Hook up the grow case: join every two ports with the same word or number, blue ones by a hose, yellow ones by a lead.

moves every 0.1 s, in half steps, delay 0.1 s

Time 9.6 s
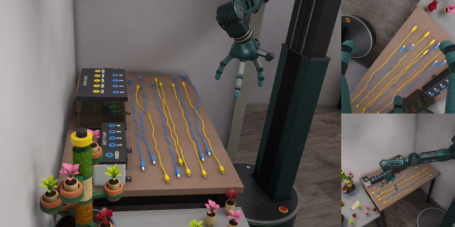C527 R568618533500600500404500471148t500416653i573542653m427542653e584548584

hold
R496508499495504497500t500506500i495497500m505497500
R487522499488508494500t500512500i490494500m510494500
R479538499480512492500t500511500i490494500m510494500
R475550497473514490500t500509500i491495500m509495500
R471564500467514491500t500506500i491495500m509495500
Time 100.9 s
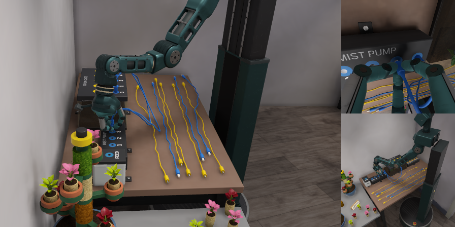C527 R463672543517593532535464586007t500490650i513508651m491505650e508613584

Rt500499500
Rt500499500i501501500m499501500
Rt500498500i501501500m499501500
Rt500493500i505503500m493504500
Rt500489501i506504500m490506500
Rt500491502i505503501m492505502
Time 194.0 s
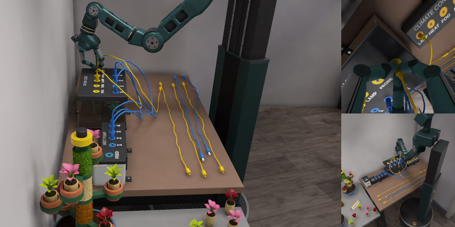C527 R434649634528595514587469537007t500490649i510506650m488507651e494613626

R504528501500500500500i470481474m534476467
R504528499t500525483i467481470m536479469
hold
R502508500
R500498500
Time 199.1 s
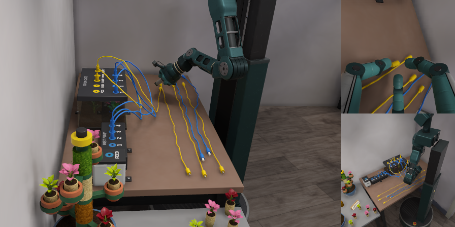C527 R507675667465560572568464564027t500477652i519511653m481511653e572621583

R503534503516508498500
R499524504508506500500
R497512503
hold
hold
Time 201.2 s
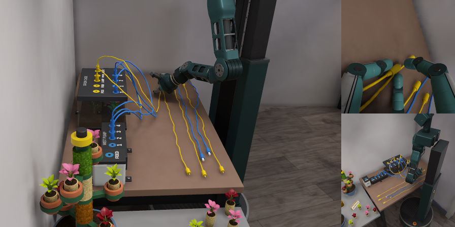C527 R506687678468553579571458557022t500481652i517510653m483510652e569625590

Rt500505498i492495497m507496497
Rt500509496i487493494m512493494
hold
Rt500505498i497499499m506496497
Rt500503499i503502502m505497498
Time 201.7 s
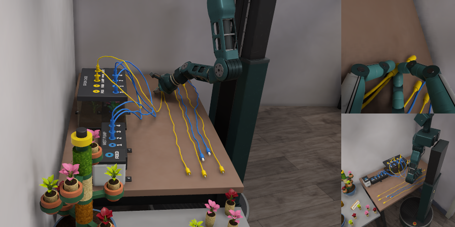C527 R506687678468553579571458557007t500485651i505503648m487507651e569626590

R500492500t500504499i503501502
R500484500
R501470496
R501462494
R501472494
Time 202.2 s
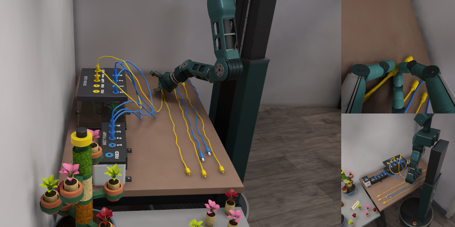C527 R506684678468553579571458557009t500485652i507504650m487508652e569625589

R500488498
hold
hold
hold
hold
R496484501498496502500
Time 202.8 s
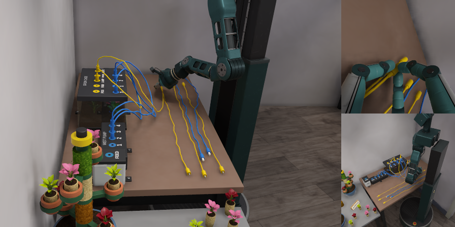C527 R506680677468553579571458557009t500485652i507504650m487508652e571624588

R493464504494494508500
R486442509489490515500
R477428515487488523500
R461426529488492529500t500505498i499500500m507496497
R444436541489498533500t500506497i498499499m508495496
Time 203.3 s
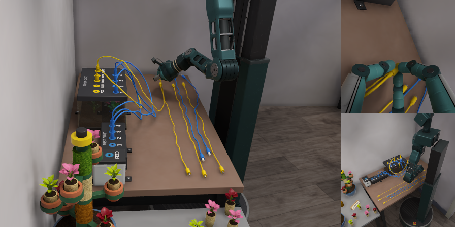C527 R503670678458555573570469564009t500485652i507504650m487508652e563625587

R428458553491504535500t500505498i499500500m507496497
R419480559491508535500t500504498m506497497
R415500560493514532500t500505498m507496497
R415514558492516530500t500506498i499499499m508495496
R416528554494520528500t500507497i497498498m509495495
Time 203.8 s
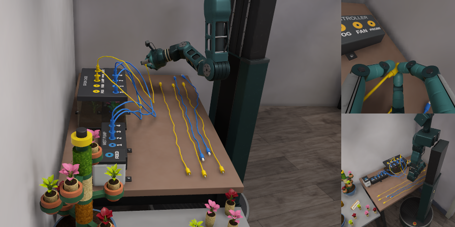C527 R484660692446546571578497562008t500485652i507504650m487508652e559631603

R419534549494522528500t500508496i496498497m511494494
R427538541492522528500t500509495i496498497m512493493
R438538532492522526500t500510495i496498497m513492492
R452536523494518518500i497498498
R462532515494514512500
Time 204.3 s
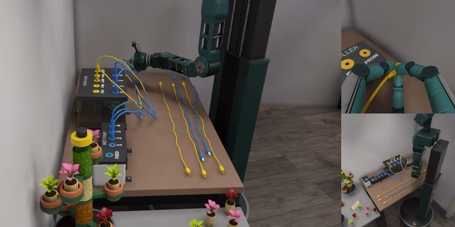C527 R464668704449538577586522546005t500486652i504502647m487507652e551634619

R473526508495508507500t500508497i499500501m511493494
R482518502497506505500t500506497i501501501m509494495
R492510500
R498504498
hold
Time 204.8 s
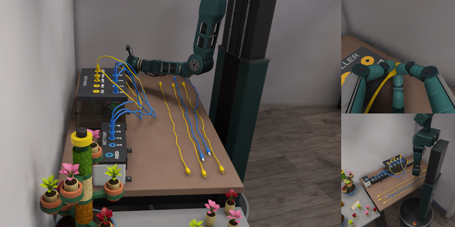C527 R457673706453537580588528538006t500485652i504502648m487507652e546634625

Rt500505498i502501501m507496496
Rt500504499i503502502m506496497
R500500500t500502499i504502502m504497498
R496504501i504502502m504498498
R492508500
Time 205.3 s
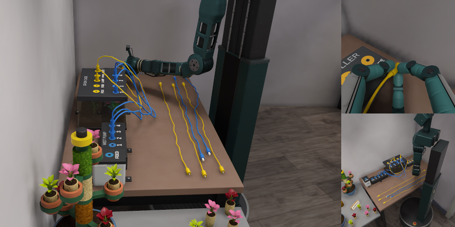C527 R457674706453537580588528538009t500485652i507504649m487507652e546634625

R492510500502500500500
R494508499
R493508497m503498498
R491508498500502500500t500502500
R491510498i501501501m502498499
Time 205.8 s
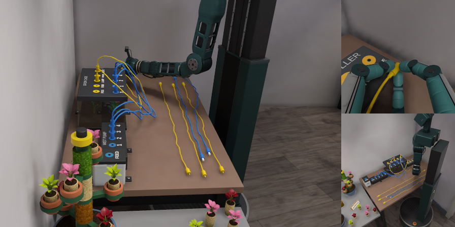C527 R456675706454536581588528538010t500485652i509505650m487507652e544633626

R491512498500500500500
Rt500502499m501499500
hold
hold
R504498501
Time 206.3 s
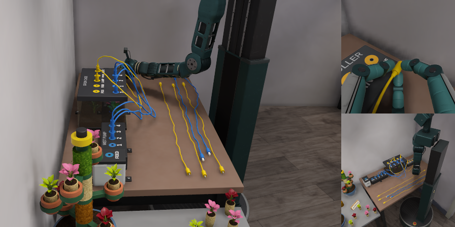C527 R455676705454536581588528538013t500484652i512507652m487507652e543633627

R509490502t500508497i489493494m508495496
R508484500498498498500t500517491i479487485m520489487
R505482497493494497500t500519489i476486482m524487483
R503482493491490496500
R500480490487488495500
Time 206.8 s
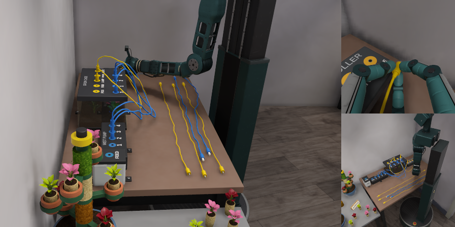C527 R456674705453538579588528539008t500487651i510506650m489506651e545633625

R497478488482484492500
R497476486477480491500m523488485
R496476484475480487500
R496474480472478486500
R493470479470478486500
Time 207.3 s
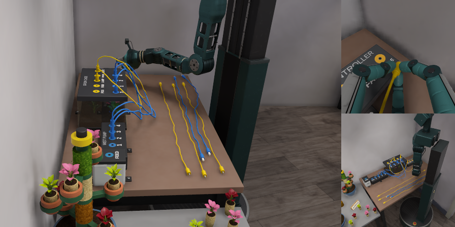C527 R455668701445554564583529547008t500487651i509505650m489506651e546634625

R490468476468480487500t500519489i476486481m524487483
R488466472468482485500t501522487i473484478m527486480
R487466468469482482500t501518490i478486483m523488485
R486464466469482482500t501519489i476486481m524488483
R486462464469482482500t501518489i478486482m523488484
